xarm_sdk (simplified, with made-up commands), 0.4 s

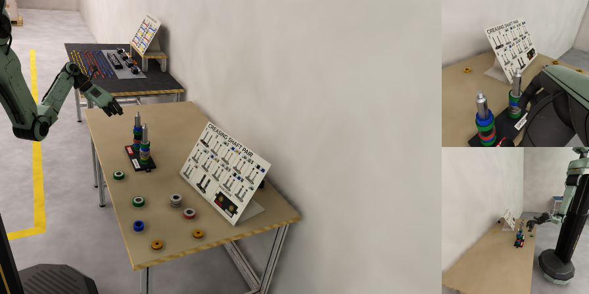R 598 10 243, 51 -11 -85, -21 -98 0, 35, tips 20 18 139, 21 92 135, 8 52 89, -13 48 80. Base. Camera -476 -1008 947, 80 33 -51, 45 -89 13
arm.set_servo_cartesian([598.1, 10.2, 242.8, 179.7, -31.7, -12.1])
arm.set_gripper_position(256)
arm.move_thumb(20.4, 18.2, 138.5)
arm.move_index(20.9, 91.9, 135.0)
arm.move_middle(8.2, 52.1, 89.1)
arm.move_ring(-13.3, 48.4, 79.9)
base.move(0.0, 0.0, 0.0)

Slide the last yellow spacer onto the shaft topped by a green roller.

arm.set_servo_cartesian([597.4, 13.6, 247.1, 180.2, -31.3, -13.0])
arm.set_gripper_position(184)
arm.move_thumb(21.8, 27.0, 130.3)
arm.move_index(21.8, 85.3, 131.3)
arm.move_middle(8.2, 52.1, 87.1)
arm.move_ring(-13.3, 48.4, 76.9)
base.move(-0.1, 0.0, 0.0)
